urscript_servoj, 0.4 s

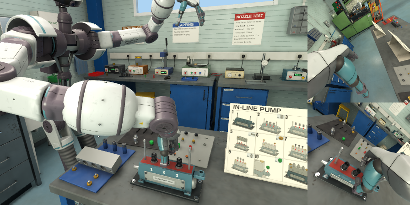R joints 81 50 -86 82 113 -60 -71, 697 -249 115, 3 -3 -100, 0 100 -3, 29, tips 24 24 135, 24 92 136, 8 55 86. L joints 107 61 -58 106 71 -106 51, 635 370 638, -1 0 -100, -96 -27 1, 119, tips 21 14 152, 30 -130 154, 6 -130 154. Torso joints 557. Base. Camera 873 -817 540, -36 88 -32, 93 37 -3
servoj([1.4057, 0.8773, -1.5038, 1.4251, 1.9677, -1.0542, -1.2365]) # right
rq_move(194) # right
set_thumb([0.024, 0.024, 0.135]) # right
set_index([0.024, 0.092, 0.136]) # right
set_middle([0.008, 0.055, 0.086]) # right
servoj([1.8609, 1.0628, -1.0152, 1.8501, 1.2426, -1.8451, 0.8977]) # left
rq_move(0) # left
set_thumb([0.021, 0.014, 0.152]) # left
set_index([0.030, -0.130, 0.154]) # left
set_middle([0.006, -0.130, 0.154]) # left
set_torso([0.557])
set_base([0.000, 0.000, 0.0000])

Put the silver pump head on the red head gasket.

servoj([1.4402, 0.8912, -1.4850, 1.4499, 1.9760, -1.0962, -1.2025]) # right
rq_move(190) # right
set_thumb([0.024, 0.023, 0.134]) # right
set_index([0.024, 0.094, 0.136]) # right
set_middle([0.008, 0.054, 0.093]) # right
servoj([1.8605, 1.0619, -1.0160, 1.8492, 1.2417, -1.8449, 0.8976]) # left
set_base([0.000, 0.000, 0.0003])
